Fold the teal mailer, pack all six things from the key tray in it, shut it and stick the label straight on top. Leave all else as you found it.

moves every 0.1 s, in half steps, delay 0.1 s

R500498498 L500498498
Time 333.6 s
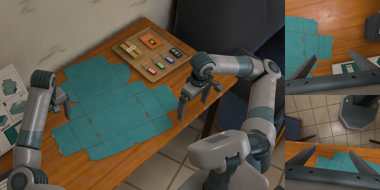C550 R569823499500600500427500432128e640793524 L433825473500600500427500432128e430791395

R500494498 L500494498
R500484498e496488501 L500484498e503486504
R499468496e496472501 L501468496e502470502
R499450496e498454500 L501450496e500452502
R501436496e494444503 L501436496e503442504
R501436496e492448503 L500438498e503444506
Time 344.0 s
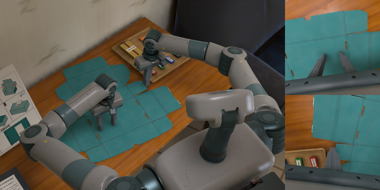C550 R523851558490599494414489450000e607778524 L482855498500600500414500450050e432785429

R471470480476498542500
R464474475476500542500
R455478470477500540500
R444484463484500529500
R441482466492500513500
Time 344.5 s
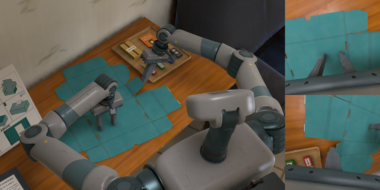C550 R517846554464591479422458454000e614782523 L482855498500600500414500449050e432785429

R434484461500500498500
R427490458507500489500
R425504456511500480500
R427518456515500476500
R436530462515500474500
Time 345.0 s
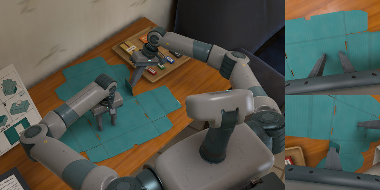C550 R504844546467592481420462453000e601781523 L482855498500600500414500449050e432785429

R447540469515500476500
R460540477513500478500
R471536482512500482500
R480526487508500487500
R491514493507500491500
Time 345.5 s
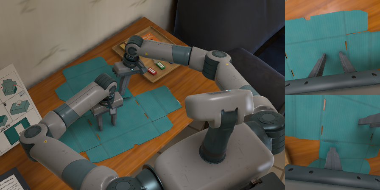C550 R494852540483598490416480450000e586780521 L482855498500600500414500449050e433785429

R513484506505500491500
R540454523505500491500
R562436536507500489500
R570438541508500487500
R572458540508500485500
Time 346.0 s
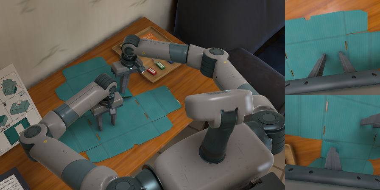C550 R500846544489599494414488450000e589774523 L482855498500600500414500449050e432785429

R575478534508500485500
R589494502506500487500
R602502462507500489500
R611508428
R611512412501500494500
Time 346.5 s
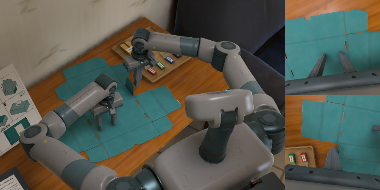C550 R517842545498600500414498449000e604772526 L482855498500600500414500449050e432785429

R608518406499500496500
R604522403
R603524401
R601524401
R601526399
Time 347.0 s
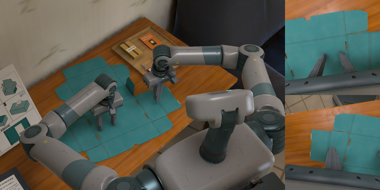C550 R539846526500600501414501449000e626775524 L482855498500600500414500449050e432785429

R596524404
R569518430
hold
hold
hold
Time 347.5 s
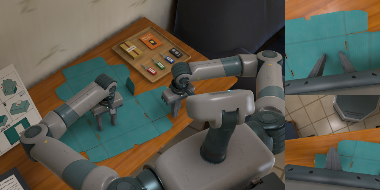C550 R555850512500600501414500449000e638777521 L482855498500600500414500449050e432785429

R500500498
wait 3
R500500500
hold
hold
R498514498
R495528497
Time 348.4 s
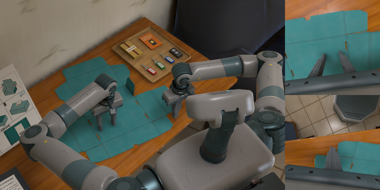C550 R555850512500600500414500449000e638777521 L482855498500600500414500449050e432785429

R493536495
R491532495
R485520492
R480510489
R482504488
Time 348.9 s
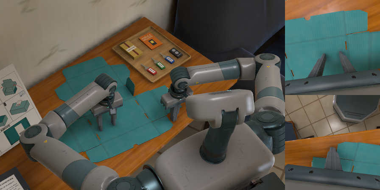C550 R553856511500600500414501449000e636780520 L482855498500600500414500449050e432785429

R486502490
R491498493
R491490493498500502500
R489480491493500511500
R487470492487500522500
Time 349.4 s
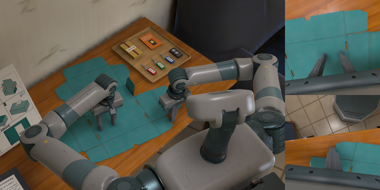C550 R552855510501600501414501450000e635780521 L482855498500600500414500450050e432785429

R484464490482500533500
R483464490479500537500
R478466487477500541500
R473470483476500542500
R465472481476500544500
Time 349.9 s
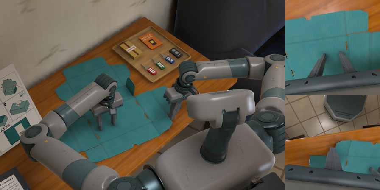C550 R550849509480597488416476451000e650778517 L482855498500600500414500450050e432785429

R456476476479500539500
R443480470486500528500
R439482466
R432484459500500500500
R427490456507500489500
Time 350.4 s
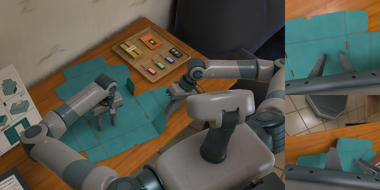C550 R541845504461589477423455455000e650781515 L482855498500600500414500450050e432785429

R425504456511500480500
R427518458513500476500
R436532462515500474500
R447540469515500476500
R458540476513500478500
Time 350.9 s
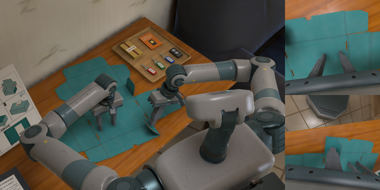C550 R527847495474595485418470452000e625785521 L482855498500600500414500450050e433785429

R469536482512500482500
R480526489508500487500
R491514495507500491500
R515482508505500491500
R537454521505500491500 L501516496
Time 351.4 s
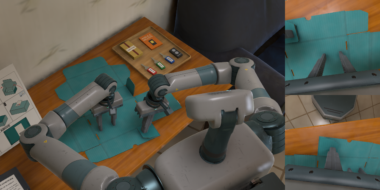C550 R522853492485599491415483450000e613787521 L482855498500600500414500450050e433785429

R559438534507500489500 L501508496
R570440539508500487500 L502496498
R574458540508500485500 L505482505
R569474543508504485500 L506468511
R548476558506528485500 L495452495
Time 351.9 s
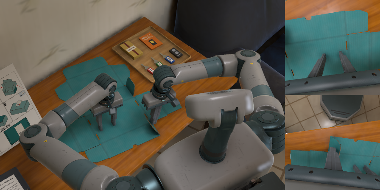C550 R534843500493600497414492450000e621778524 L482854498500600500414500450050e433784430

R521470576506556487500 L479446467500500500460
R488472585503578492500 L463456436500500500460e449476453
R465482582503588494540 L453470420500500500465e441482436
R454492575501590496540 L449484408e439486426
R447498568502592498540 L449488406
